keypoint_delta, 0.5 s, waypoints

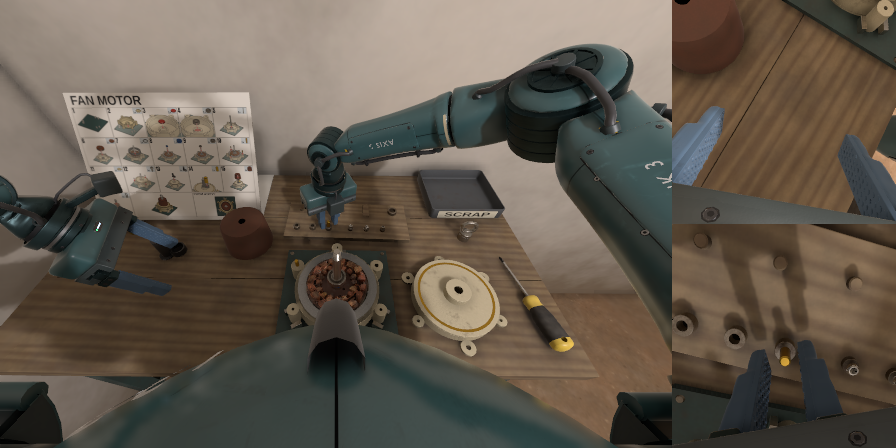R -19 449 404, -3 100 9, 90 -1 43, 22. L -289 359 228, 49 86 14, 30 -2 -95, 88. Base. Head 0 49. Camera 491, 0 75 66, 100 0 0

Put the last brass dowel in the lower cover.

R500500500520499509480500490 L500500500 B500500500
